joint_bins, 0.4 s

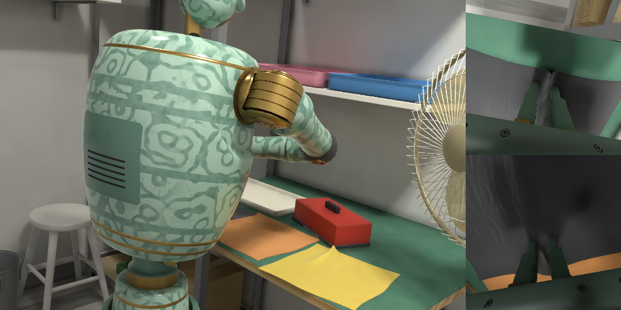R joints 75 1 -101 95 -145 98 -8, 345 69 13, 0 1 -100, 97 -23 0, 16. L joints 60 57 -81 120 88 -94 -10, 380 243 14, 0 -1 -100, 98 -22 0, 17. Torso joints 281. Base. Camera -775 -789 519, 78 58 -22, 61 -79 8

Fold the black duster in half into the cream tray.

128 127 127 127 128 128 127 24 127 129 129 129 127 130 127 24 128 128 128 128
